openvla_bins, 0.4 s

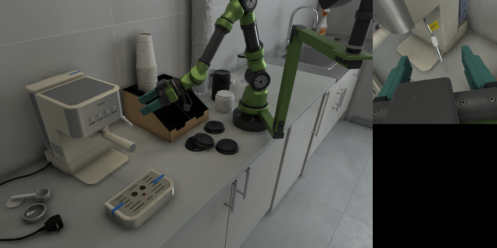R -154 -67 958, -88 47 6, -21 -50 84, 80. Camera 624, 0 -86 -51

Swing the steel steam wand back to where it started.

133 125 127 128 128 128 255
